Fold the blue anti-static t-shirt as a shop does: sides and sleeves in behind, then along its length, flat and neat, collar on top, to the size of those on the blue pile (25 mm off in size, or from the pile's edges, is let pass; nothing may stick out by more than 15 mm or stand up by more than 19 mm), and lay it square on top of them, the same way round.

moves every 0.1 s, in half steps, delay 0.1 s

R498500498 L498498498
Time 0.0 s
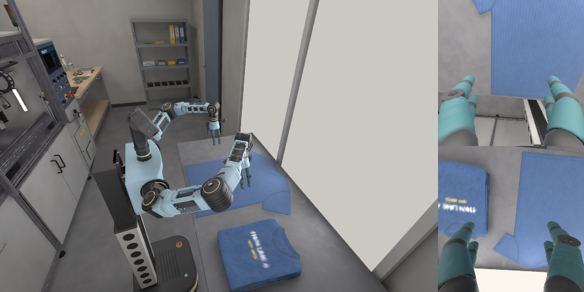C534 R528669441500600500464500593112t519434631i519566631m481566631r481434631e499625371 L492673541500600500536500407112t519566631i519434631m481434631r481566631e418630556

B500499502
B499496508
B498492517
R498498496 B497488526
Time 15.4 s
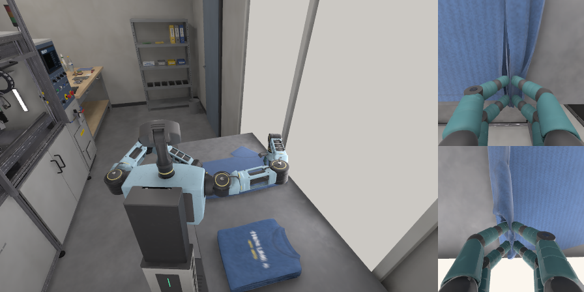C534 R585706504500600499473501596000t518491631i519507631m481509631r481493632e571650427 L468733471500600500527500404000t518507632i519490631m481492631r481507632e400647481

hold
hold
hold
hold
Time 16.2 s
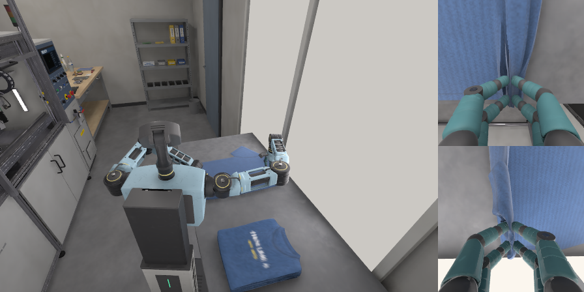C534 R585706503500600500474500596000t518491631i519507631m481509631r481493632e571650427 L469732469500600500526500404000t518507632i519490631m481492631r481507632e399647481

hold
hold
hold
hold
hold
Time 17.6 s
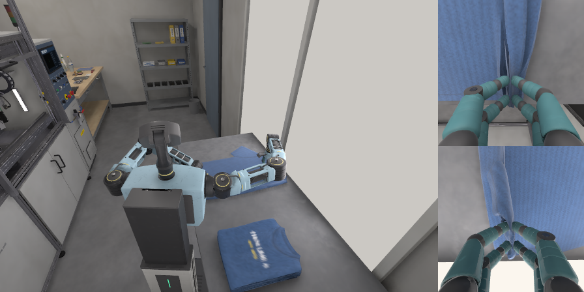C534 R583711510500600500474500596000t518491631i519507631m481509631r481493632e569649435 L469733469500600500527500404000t518507632i519490631m481492631r481507632e400647481

R486532539
R486534539 L498504498
R486536539
R486536537 L498504498
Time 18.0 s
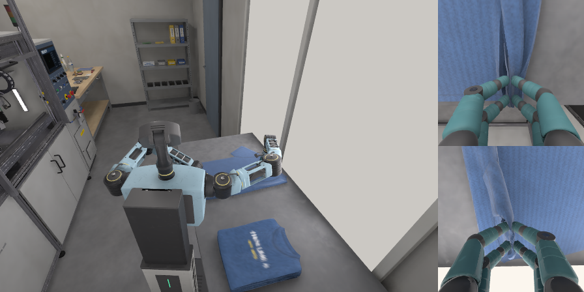C534 R581717517500600499474500596000t518491631i519507631m481509631r481493632e565650443 L469734469500600500527500404000t518507632i519490631m481492631r481507632e400648481

R486536535
R486536535 L498504498
R488536533
R487536531 L498504498
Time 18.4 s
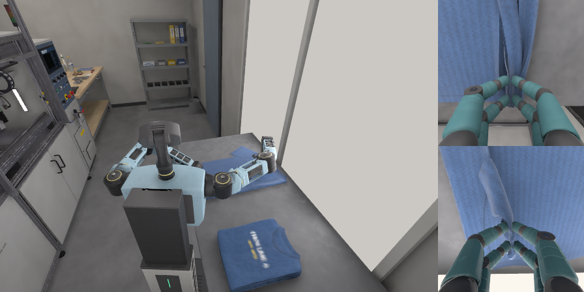C534 R579723524500600500474500596000t518491631i519507631m481509631r481493632e561653451 L469734469500600500527500404000t518507632i519490631m481492631r481507632e400648481

R489534527 L498504496
R489532523
R491528518 L496502496
R493524514 L496502498
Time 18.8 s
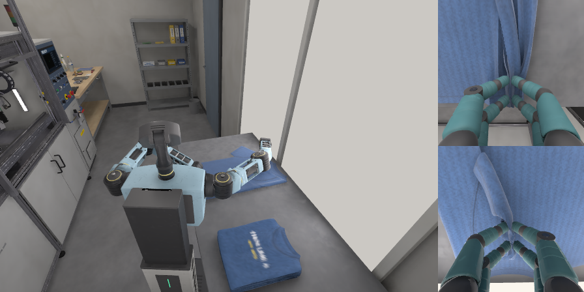C534 R577730529500600500474500596000t518491631i519507631m481509631r481493632e555657458 L469735469500600500527500404000t518507632i519490631m481492631r481507632e400648481

R494514508
L498502498
hold
hold
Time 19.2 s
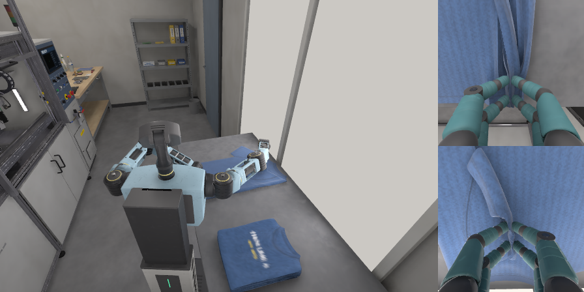C534 R577734531500600500474500596000t518491631i519507631m481509631r481493632e551660461 L468735469500600500527500404000t518507632i519490631m481492631r481507632e400648481

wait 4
R496496496
hold
hold
hold
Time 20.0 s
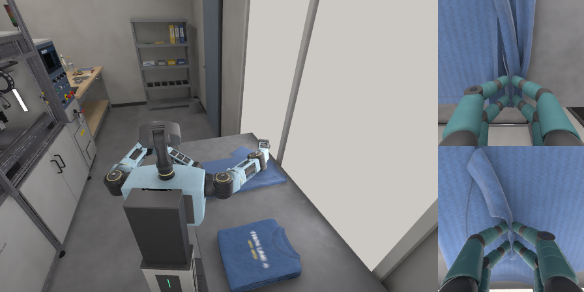C534 R576733531500600500474500596000t518491631i519507631m481509631r481493632e552660461 L468735469500600500527500404000t518507632i519490631m481492631r481507632e400648481

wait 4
R498498496 L498504496
R498500496 L498506496
R498502496 L500510494
R498502496 L500510492
R498502496 L500508490
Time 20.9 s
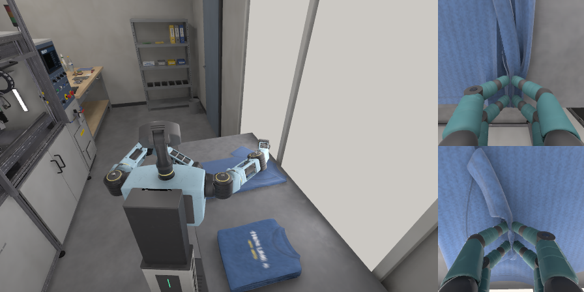C534 R576734531500600500474500596000t518491631i519507631m481509631r481493632e552660461 L469736468500600500527500404000t518507632i519490631m481492631r481507632e400649481

R498504496 L499506488
R498504494 L499506488
R498504494 L501506486
L501506486
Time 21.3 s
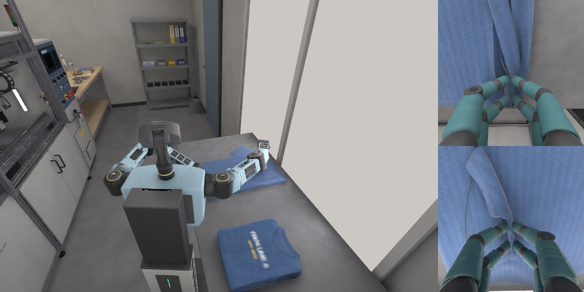C534 R576735531500600500474500596000t518491631i519507631m481509631r481493632e552661461 L469736467500600500527500404000t518507632i519490631m481492631r481507632e401649481

R500502496 L501506486
hold
hold
hold
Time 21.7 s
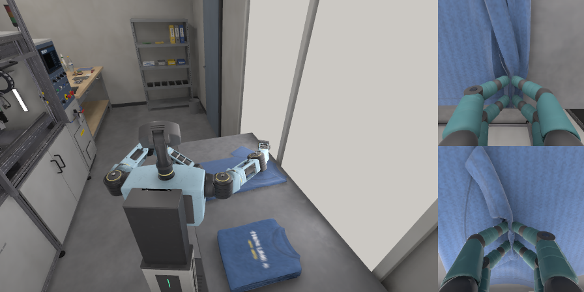C534 R577735531500600500474500596000t518491631i519507631m481509631r481493632e552661460 L469736465500600500527500404000t518507632i519490631m481492631r481507632e402649481

hold
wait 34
Re498512500
Re498520500
Re498530498
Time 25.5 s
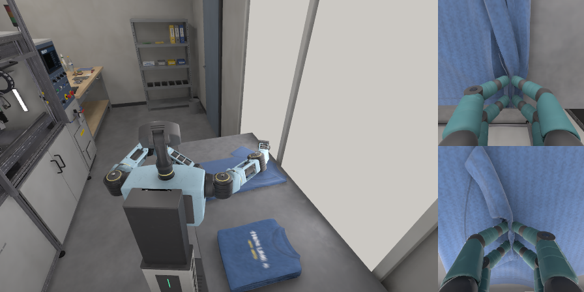C534 R577735531500600500473500596000t518491631i519507631m481509631r481493632e552661460 L469736465500600500527500404000t518507632i519490631m481492631r481507632e402649481

R498498496e498532498 L498506496
Re496534498
Re494534498
Re492530500
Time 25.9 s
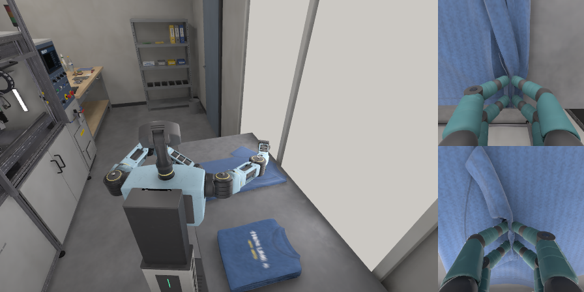C534 R576735531500600500473500596000t518491631i519507631m481509631r481493632e552666459 L469736465500600500527500404000t518507632i519490631m481492631r481507632e402649481

Re488532505
Re484532505
Re482532507
Re480530507
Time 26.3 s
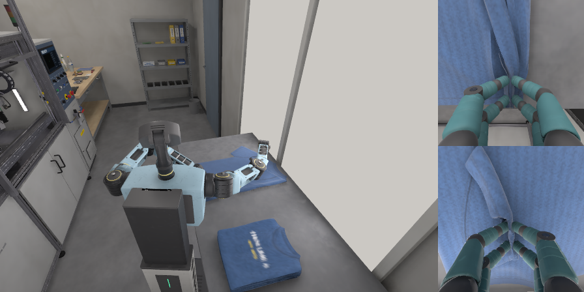C534 R577735531500600500473500596000t518491631i519507631m481509631r481493632e551672459 L469736465500600500527500404000t518507632i519490631m481492631r481507632e402649481

R498498498e476528509
Re475526511
Re473524513
Re471520513
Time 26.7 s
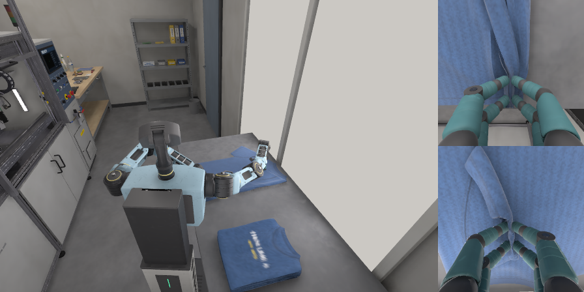C534 R577735531500600500473500596000t518491631i519507631m481509631r481493632e548677460 L469736465500600500527500404000t518507632i519490631m481492631r481507632e402649481

Re469518516
Ri500461468m500460469e469514518 Li500538471
R498500498t500522486i500468477m500468477r500532476 L498502498t500478486i500531479m500531478r500468476
R496500502t500502496i500492493m500491493r500508493 L496498498t500498496i500508494m500508494r500492493
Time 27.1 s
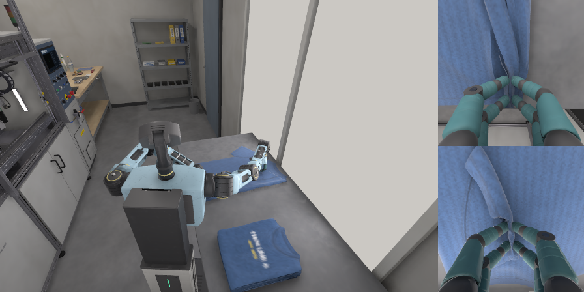C534 R577735531499600500473500596000t518491631i519507631m481509631r481493632e543681462 L469736465500600500527500404000t518507632i519490631m481492631r481507632e402649481

R496498504t500484499i500516499m500514499r500484499 L496496500t500517499i500486500m500485500r500515499
R496498504t500481500i500522500m500519500r500478499 L496494500t500521500i500481501m500480501r500521500
R496496504t500481501i500523501m500522501r500476500 L496496502t500522501i500478502m500477502r500523501
R494496504t500492501i500512501m500511501r500488501 L498496502t500511501i500489501m500488501r500519500
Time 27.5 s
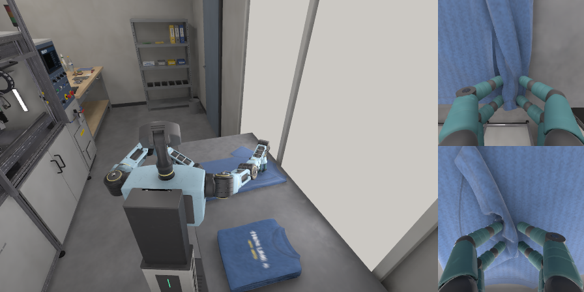C534 R576736532500600500473500596030t518476630i519522631m481522630r481479631e541680463 L469736466500600500527500404029t518524631i519478631m481478631r481521631e402649481

R494496504i500503500 L498498504t500502500i500496500m500496500r500506500
R494498502t500501500m500499500r500501500 L496498504t500499500m500501500r500499500
R494498504m500499500r500501500 L496500506t500494499i500509498m500510498r500488498
R494498504t500505499i500493499m500493499r500507499 L496500506t500489497i500518495m500518495r500480495
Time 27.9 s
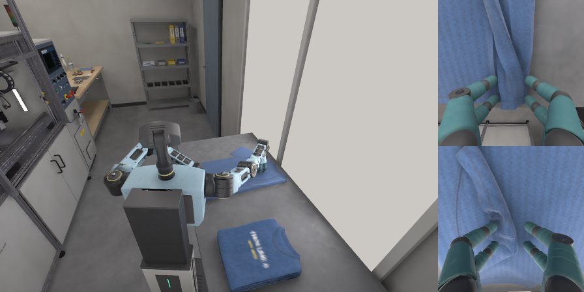C534 R576735533500600500473500596041t518471631i519528631m481529631r481471631e540677465 L469735467500600500526500404042t518529631i519471631m481471631r481530631e401649481

R494496504t500508498i500488497m500488497r500512497 L496500508t500486496i500521494m500521493r500478494
R496496502t500508499i500488498m500488498r500512498 L494498508t500492498i500512497m500512497r500488497
R496496502i500494499m500494499r500507499 L494498508t500497501i500503501m500503501r500497501
R494498502r500502500e491456518 L494498508i500498503m500498503r500502503
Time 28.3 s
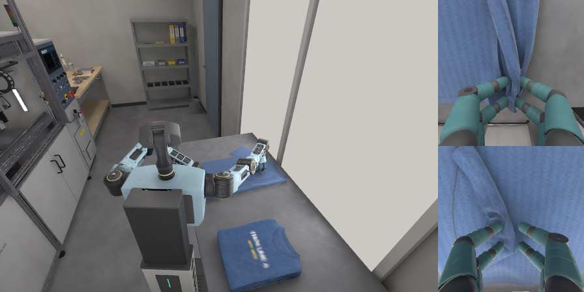C534 R576735535500600500473500596022t518479630i519518629m481518629r481482629e539674467 L468735468500600500527500404010t519516628i519490626m481490627r481511627e400649481

R492496502t500501501i500500501m500500501r500500501e491458516 L494500510t500501502i500497503m500497503r500503503
Rt500500501i500501501m500501501r500499501 L494500510i500497502
R494496496r500498501 Lt500500501
Ri500501501m500501501r500499501 L498500502r500501501
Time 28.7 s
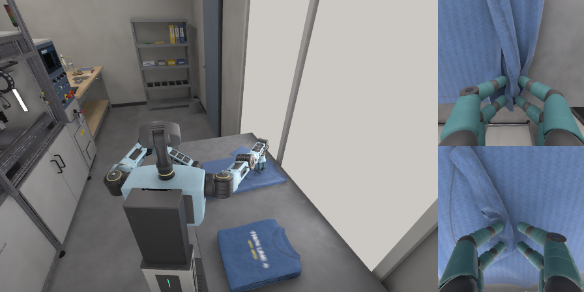C534 R575735536500600500474500596021t518480630i519518630m481518630r481482630e538668469 L468735470500600500527500404015t518518630i519487630m481486630r481515630e399649482

Lm500499500
Ri500501501m500501501
Li500499501
Lm500500501
Rr500499500
L498498498t500501500i500499500m500499500r500501500
L498494496t500505500i500494500m500494500r500506500
L498488494t500511501i500487501m500487501r500512501
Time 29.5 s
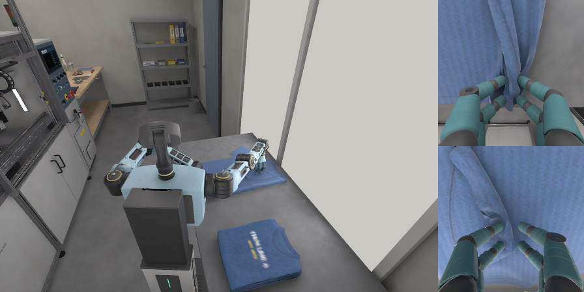C534 R575735536500600500473500596023t518480631i519519631m481519631r481481631e538667470 L468735471500600500526500404017t518518631i519485631m481485631r481516631e399649482

L498484496t500512500i500485500m500485500r500514500
R496496494 L498482496t500509500i500489500m500489500
L498480498
L498478498
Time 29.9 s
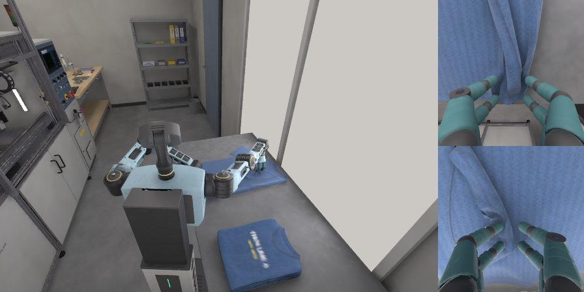C534 R575735536500600500473500596023t518480631i519519631m481519631r481481631e538667470 L468733470500600500526500404044t518530631i519470631m481471631r481530631e399648482

L498478498
L498476498
L500476498
L498478498
